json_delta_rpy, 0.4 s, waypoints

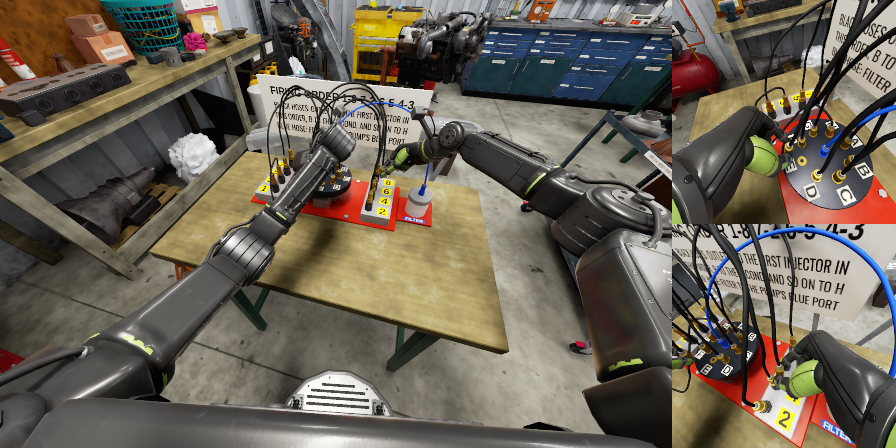R 673 -110 154, -12 65 -75, 98 -4 -19, 1, tips 15 36 124, 16 59 126, 7 45 62, -10 43 56, -22 42 51. L 661 99 150, 45 -14 -89, -21 -98 4, 1, tips 12 -35 123, 19 -57 126, 7 -45 63, -10 -43 56, -22 -42 51. Base. Head 3 49. Camera 103 3 570, 65 4 -76, 6 -100 0

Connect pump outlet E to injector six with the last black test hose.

{"right": {"position": {"x": 32.8, "y": 7.5, "z": -16.8}, "rotation": {"roll": -1.1, "pitch": -5.9, "yaw": -0.2}, "grip": 0.00, "thumb": {"thumb_x": 2.0, "thumb_y": 16.7, "thumb_z": -5.5}, "index": {"index_x": 3.0, "index_y": -17.0, "index_z": -6.5}, "middle": {"middle_x": -0.1, "middle_y": -0.5, "middle_z": 0.7}, "ring": {"ring_x": -0.2, "ring_y": 0.0, "ring_z": 0.0}, "little": {"little_x": 0.7, "little_y": -0.7, "little_z": 0.6}}, "left": {"position": {"x": 13.3, "y": -12.9, "z": -13.1}, "rotation": {"roll": 0.3, "pitch": -6.3, "yaw": 0.0}, "grip": 0.00, "thumb": {"thumb_x": 7.2, "thumb_y": -11.6, "thumb_z": -3.3}, "index": {"index_x": -1.5, "index_y": 12.9, "index_z": -5.0}, "middle": {"middle_x": 0.0, "middle_y": 0.0, "middle_z": -1.0}, "ring": {"ring_x": -0.1, "ring_y": 0.7, "ring_z": 0.4}, "little": {"little_x": 0.0, "little_y": 0.0, "little_z": -1.0}}, "head": {"pan": -0.2, "tilt": 0.0}}
